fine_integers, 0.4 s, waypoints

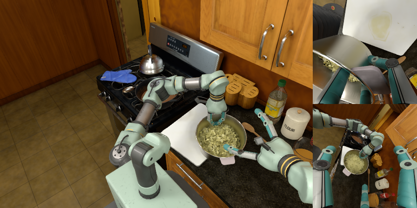R 348 -114 465, 29 91 -30, 95 -27 13, 142, tips 0 -82 147, 71 41 147, -71 41 147. L 508 161 207, -2 -6 -100, 55 83 -6, 1, tips 0 16 146, 5 2 147, -4 2 147. Camera -143 -381 1061, 40 65 -65, 80 -59 -9
34818,-11391,46459,-16322,-13672,-13192,14210,0,-8180,14669,7070,4080,14674,-7069,4080,14674,50793,16098,20706,-9023,-30025,975,104,0,1577,14567,521,155,14655,-402,168,14660

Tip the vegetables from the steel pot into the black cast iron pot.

34756,-11446,46468,-16318,-13683,-13205,14210,0,-8180,14669,7068,4079,14675,-7068,4079,14675,52212,22457,22876,-14231,-27743,1119,3823,0,-1119,12891,-2974,1691,11404,3111,1764,11266
